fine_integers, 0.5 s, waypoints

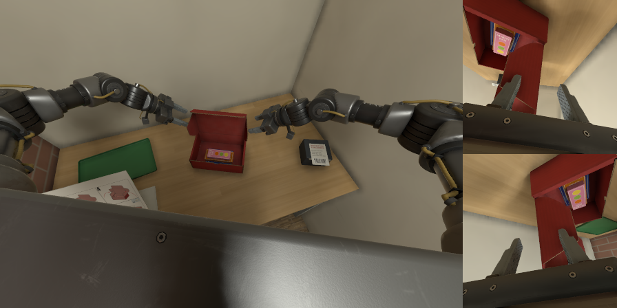R 598 -25 987, 26 65 -72, -95 30 -7, 62. L 596 279 987, 27 -65 -71, 95 32 7, 62. Base. Head 8 60. Camera 114 9 1564, 49 7 -87, 14 -99 0
59759,-2463,98707,-14657,19402,5142,6224,59553,27932,98673,14459,19503,-5065,6235,0,0,0,1359,10528

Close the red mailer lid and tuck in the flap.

60298,2456,96907,-17404,16221,7491,3828,59951,23545,96873,17957,16370,-7200,4837,-3,0,-6,1365,10526
